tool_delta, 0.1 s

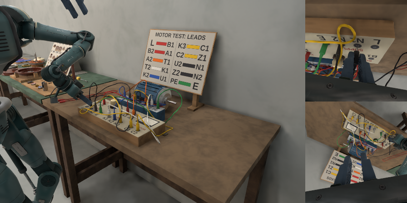R -203 -12 644, 31 87 38, -95 31 8, 20. L -300 375 936, 54 76 37, -56 -1 83, 11. Base. Camera 456, 0 37 93, 100 0 0

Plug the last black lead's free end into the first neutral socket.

R500500500 L504500504500500500489 B500500500
